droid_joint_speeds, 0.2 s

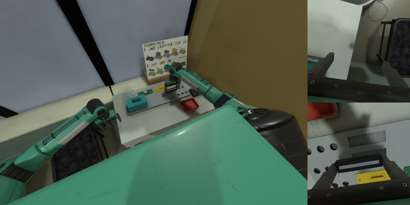R joints 29 43 -31 88 49 -95 23, 585 -402 828, 0 0 -100, 5 100 0, 100. L joints 43 34 -68 110 52 -96 67, 473 123 845, 0 0 -100, 0 100 0, 110. Torso joints 715. Base. Camera 120 -30 1493, 50 -23 -83, -41 -91 0

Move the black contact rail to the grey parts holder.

[0.05, -0.24, -0.14, -0.17, -0.18, 0.10, 0.07, 0.18, 0.00, 0.00, 0.00, 0.01, 0.00, 0.00, 0.01, 0.00, 0.000, 0.000, 0.000, 0.00]
